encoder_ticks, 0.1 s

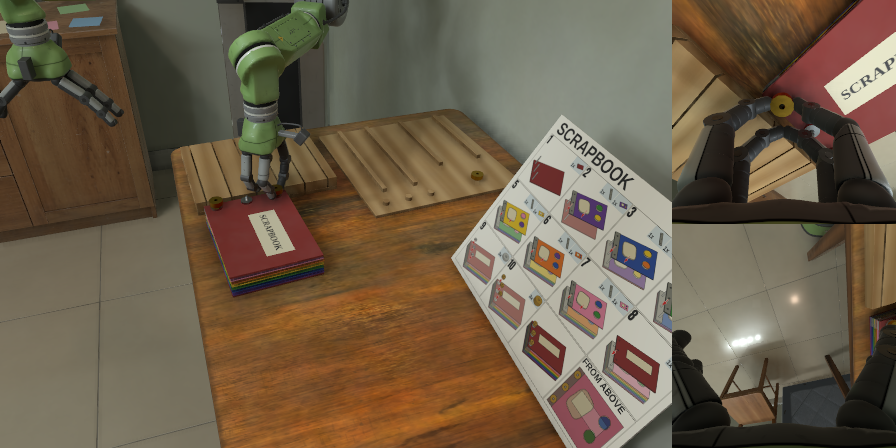R joints 12 0 83 21 48 -131 -59, 548 -300 198, 0 0 -100, -7 100 0, 126, tips 18 -100 127, 18 103 129, -18 101 129, -18 -103 128. L joints -18 -2 58 38 38 -114 -145, 521 57 58, 0 -1 -100, 94 -34 0, 18, tips 18 15 146, 18 -20 146, -18 -5 143, -18 5 143. Torso joints 726. Base. Camera 1448 226 654, -81 -3 -59, -4 100 0
2187,2050,2994,2287,2590,557,1379,126,18,-100,127,18,103,129,-18,101,129,-18,-103,128,1848,2025,2702,2479,2478,753,400,18,18,15,146,18,-20,146,-18,-5,143,-18,5,143,726,0,0,2048

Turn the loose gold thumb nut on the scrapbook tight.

2187,2052,2992,2286,2590,557,1379,126,18,-101,127,18,103,129,-18,102,129,-18,-102,128,1852,2019,2695,2493,2484,752,323,3,18,-6,136,19,9,133,-18,14,132,-18,-14,132,725,0,0,2048
